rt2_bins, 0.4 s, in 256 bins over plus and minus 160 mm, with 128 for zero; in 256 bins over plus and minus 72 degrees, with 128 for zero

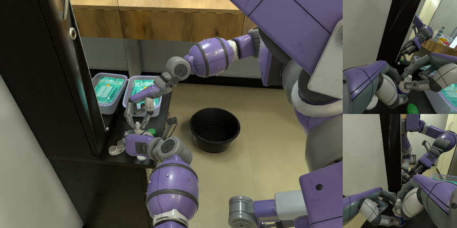R 508 -250 69, 6 59 -81, 99 5 12, 10, tips 18 34 124, 23 59 125, 6 59 124, -11 43 56. L 506 -242 32, 17 -80 -57, -98 -20 0, 23, tips 17 -27 125, 23 -66 125, 5 -64 124, -10 -43 56. Camera 314 318 661, 11 -73 -68, -99 -13 -2

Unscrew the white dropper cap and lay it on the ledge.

0 128 128 128 127 130 154 255 126 122 132 129 132 130 128 130 130 128 128 128 128 128 128 128 128 128 232 128 128 128 128 128 128 128 128 128 128 128 128
